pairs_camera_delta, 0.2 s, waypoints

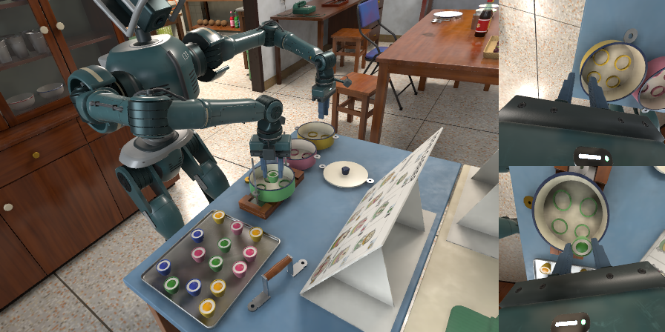R 70 21 931, 11 81 58, 98 2 -21, 35. L 294 -207 1251, 10 82 56, -60 50 -62, 27. Base. Camera 667, -11 -81 -57

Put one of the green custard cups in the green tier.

R: position x=+3 y=+17 z=+13 rotation rx=+0.0 ry=+0.1 rz=-0.1 grip=-5 | L: position x=+0 y=+0 z=+0 | base forward=+0 left=+0 turn_left=+0.0
